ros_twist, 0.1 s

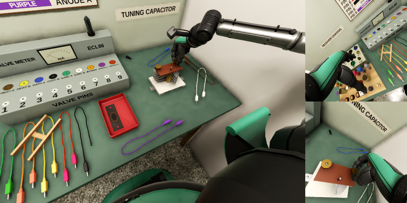R 506 -381 903, 0 1 -100, 96 -27 0, 18, tips 14 30 124, 24 63 125, 6 64 125, -10 42 56, -22 41 51. L 320 378 1071, 0 0 -100, -100 0 0, 96, tips 15 12 123, 21 -106 124, 4 -106 125, -13 -107 122, -28 -104 102. Base. Head -28 47. Camera 134 -37 1261, 49 -32 -81, -46 -89 7

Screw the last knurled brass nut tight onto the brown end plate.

right_twist: {linear: {x: 0.004, y: 0.001, z: 0.000}, angular: {x: 0.00, y: 0.01, z: -2.16}}
right_gripper: {position: 0.003}
right_thumb: {thumb_x: 0.000, thumb_y: 0.000, thumb_z: 0.000}
right_index: {index_x: 0.000, index_y: 0.000, index_z: 0.000}
right_middle: {middle_x: 0.000, middle_y: 0.000, middle_z: 0.000}
right_ring: {ring_x: 0.000, ring_y: 0.000, ring_z: 0.000}
right_little: {little_x: 0.000, little_y: 0.000, little_z: 0.000}
left_twist: {linear: {x: 0.000, y: 0.000, z: 0.000}, angular: {x: 0.00, y: 0.00, z: 0.00}}
left_gripper: {position: 0.096}
left_thumb: {thumb_x: 0.000, thumb_y: 0.000, thumb_z: 0.000}
left_index: {index_x: 0.000, index_y: 0.000, index_z: 0.000}
left_middle: {middle_x: 0.000, middle_y: 0.000, middle_z: 0.000}
left_ring: {ring_x: 0.000, ring_y: 0.000, ring_z: 0.000}
left_little: {little_x: 0.000, little_y: 0.000, little_z: 0.000}
cmd_vel: {linear: {x: 0.000, y: 0.000}, angular: {z: 0.00}}
head: {pan: 0.00, tilt: 0.00}
